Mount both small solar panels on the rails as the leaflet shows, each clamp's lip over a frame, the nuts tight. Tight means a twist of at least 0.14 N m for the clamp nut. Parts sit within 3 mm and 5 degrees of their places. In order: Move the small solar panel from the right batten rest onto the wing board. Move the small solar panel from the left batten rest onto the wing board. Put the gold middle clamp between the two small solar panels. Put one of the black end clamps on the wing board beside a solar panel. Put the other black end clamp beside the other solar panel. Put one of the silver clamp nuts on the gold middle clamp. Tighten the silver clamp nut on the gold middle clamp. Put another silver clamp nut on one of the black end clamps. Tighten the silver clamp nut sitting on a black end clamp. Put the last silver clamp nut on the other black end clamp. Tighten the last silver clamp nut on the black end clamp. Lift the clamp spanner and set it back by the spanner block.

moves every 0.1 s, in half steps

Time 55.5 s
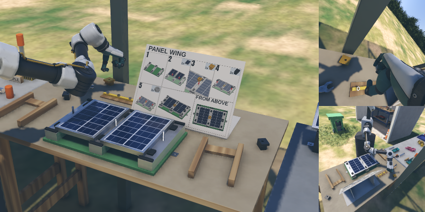C528 R448674665500600501579500561030t516516607i516578607m506543574r490540566l478539560e430643567

B486484562
B486484564
B487486557
B490490543
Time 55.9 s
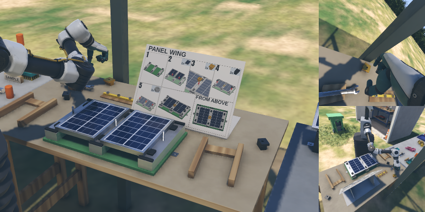C528 R430675678500600501569500572030t516516607i516578607m506543574r490540566l478539560e426643580

B495494525
hold
hold
hold
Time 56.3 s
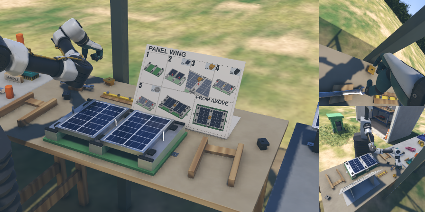C528 R423675682500600501566500575030t516516607i516578607m506543574r490540566l478539560e424643584

hold
R506496499
R528496504
R553498510
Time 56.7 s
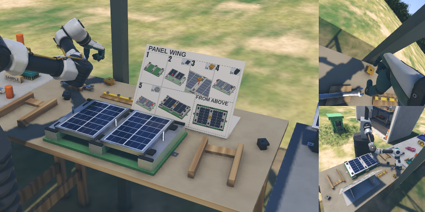C528 R427675683500600501566500575030t516516607i516578607m506543574r490540566l478539560e424642584

R574506516500502500500
R580516517
R563534514
R539552508500502498500
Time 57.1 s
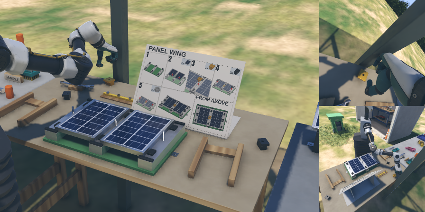C528 R441680686499600500566501575030t516516607i516578607m506543574r490540566l478539560e424640586

R516566501
R504568499
R502568498i500502500
R498556500i500502500
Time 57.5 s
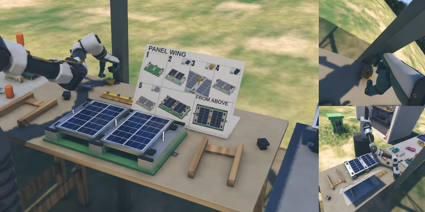C528 R442693686500600501567499574029t516516607i516576607m506543574r490540566l478539560e418646586

R498532500
R498510500i499503500
hold
Ri499503500
hold
Ri499504500
hold
Ri500504500
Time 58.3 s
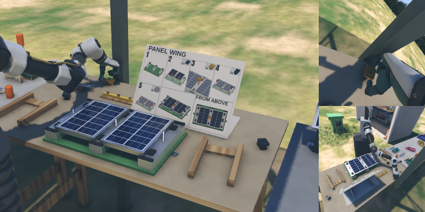C528 R442696686501600501567499574030t516516607i516578608m506543574r490540566l478539560e417648586

hold
R500496502498498502500
R500498502496496501500
R499502504495496503500i500503499
R499506504
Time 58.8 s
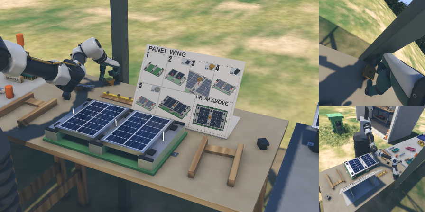C528 R442696686500600501566499575030t516516607i516577607m506543574r490540566l478539560e416648586

R499512504
R499516504i500504500
R499512504t501505499i501496500
hold
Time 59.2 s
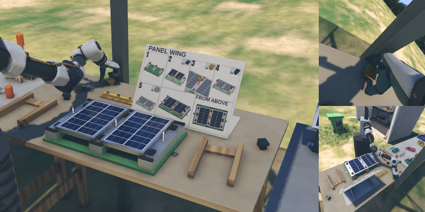C528 R442699687501600502566498575026t516518607i516575607m506543574r490540566l478539560e415649586

Ri501495500
Rt500502500i500502500
Ri500499500m500500499r500500499l501500499
Rt500505499i501496499m500500497r500500497l501500497
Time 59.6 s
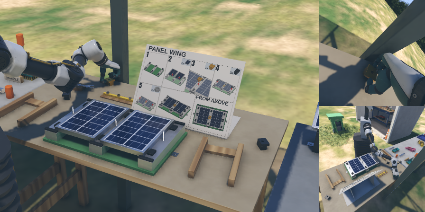C528 R442699687500600500566500575022t516520607i517572607m506543574r490540566l479539560e415649587

Rt500507499i501493498
Rm500500497r500500497l501500497
Rt501509498i501492498m500500497r500500497l501500497
R496492497m500500497r500500497
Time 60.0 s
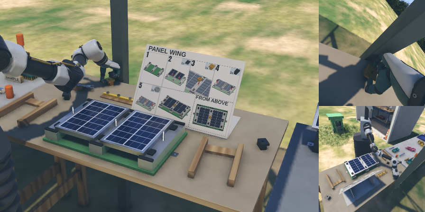C528 R442699687500600500566500575022t516520607i517571607m506544570r490540562l479539556e414649587

R489476494i501492497m500500497r500500497l500500498
R479454491m500500497r500500497l500500498
R474430486
R472416483500500498500t500508497i501492497m500500497r500501497l500501498
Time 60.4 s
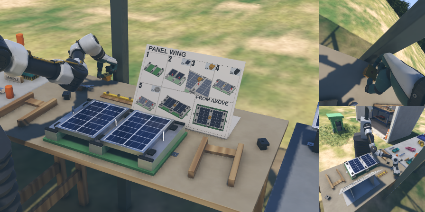C528 R439691686500600499566501575021t517521607i517571608m506544566r490540559l479540553e419647585

R472402483m500500497
R474394486500504500500
R490400486500516502500m500501498r499501499l500501499
R508418487500530502500
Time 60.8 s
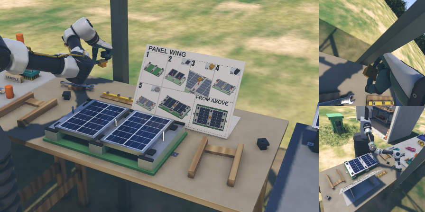C528 R435672683500600500571500571022t517521607i517571608m506544563r490541557l478541552e425639585

R524438488500538502500
R528454488498538500500r500502499
R526468490498530500500
R518478491500522500500
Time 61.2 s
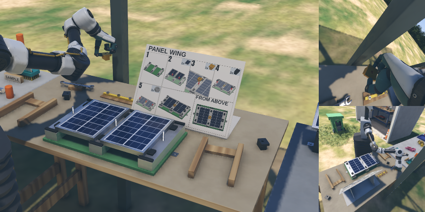C528 R440665682499600499584501554022t517521607i517571608m506545563r490543556l478541551e421638590

R511486494500514500500
R503492494
hold
hold
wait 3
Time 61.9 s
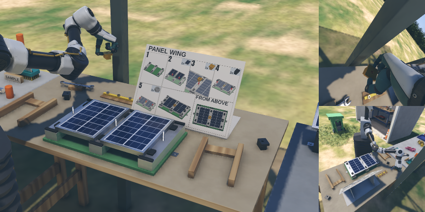C528 R442664682499600499587501549022t517521607i517571608m506545563r490543556l478541551e419638591

R497494495
hold
hold
hold
B501502498
